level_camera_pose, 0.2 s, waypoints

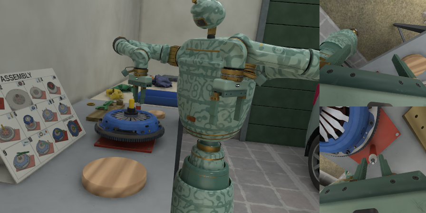R -78 257 1181, 0 100 0, -78 0 62, 31. L 221 196 751, 0 100 -1, -79 -1 -62, 110. Base. Camera 386, 2 23 97, 100 -9 0
R481564545500600500422500562031 L555549438500600499421499438110 B500500500

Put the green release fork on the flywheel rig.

R479558547500600500421500561031
